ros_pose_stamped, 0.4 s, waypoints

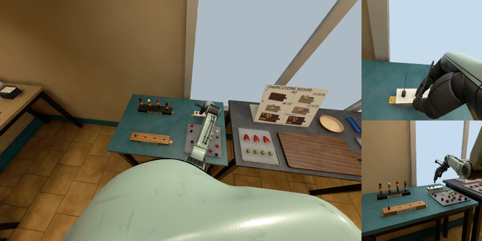R 628 -387 137, 29 23 -93, 62 -78 1, 0, tips 20 43 148, 22 70 150, 8 53 77, -13 50 69. Base. Camera 97 -25 927, 53 -19 -83, -34 -94 0
pose: {position: {x: 0.6281, y: -0.3869, z: 0.1373}, orientation: {x: -0.927, y: -0.324, z: -0.179, w: 0.059}}
gripper: {position: 0.0000}
thumb: {thumb_x: 0.0197, thumb_y: 0.0429, thumb_z: 0.1481}
index: {index_x: 0.0218, index_y: 0.0697, index_z: 0.1495}
middle: {middle_x: 0.0081, middle_y: 0.0527, middle_z: 0.0769}
ring: {ring_x: -0.0134, ring_y: 0.0499, ring_z: 0.0687}
base: {forward: 0.0000, left: 0.0000, turn_left: 0.000}

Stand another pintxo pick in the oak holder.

pose: {position: {x: 0.6212, y: -0.2873, z: 0.1373}, orientation: {x: -0.928, y: -0.322, z: -0.180, w: 0.063}}
thumb: {thumb_x: 0.0214, thumb_y: 0.0530, thumb_z: 0.1445}
index: {index_x: 0.0234, index_y: 0.0593, index_z: 0.1460}
middle: {middle_x: 0.0081, middle_y: 0.0535, middle_z: 0.0757}
ring: {ring_x: -0.0134, ring_y: 0.0506, ring_z: 0.0675}
base: {forward: 0.0000, left: 0.0000, turn_left: 0.001}
